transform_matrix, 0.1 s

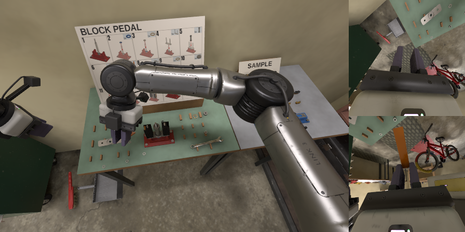R 408 114 196, -49 23 -84, -40 -92 -1, 15. L 471 344 201, 13 -11 -98, -65 -76 0, 21. Base. Head -8 60. Camera 226 -9 603, 49 -7 -87, -14 -99 0
right matrix: 0.772 -0.403 -0.491 0.408 -0.333 -0.915 0.227 0.114 -0.541 -0.012 -0.841 0.196; gripper: 0.015
left matrix: 0.751 -0.647 0.130 0.471 -0.637 -0.762 -0.114 0.344 0.173 0.002 -0.985 0.201; gripper: 0.021
base: 0.000 0.000 0.000
head: -0.144 1.049

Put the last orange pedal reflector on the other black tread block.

right matrix: 0.516 -0.724 -0.458 0.433 -0.534 -0.690 0.489 0.080 -0.670 -0.007 -0.742 0.222; gripper: 0.012
left matrix: 0.751 -0.647 0.129 0.471 -0.637 -0.762 -0.113 0.344 0.172 0.003 -0.985 0.201
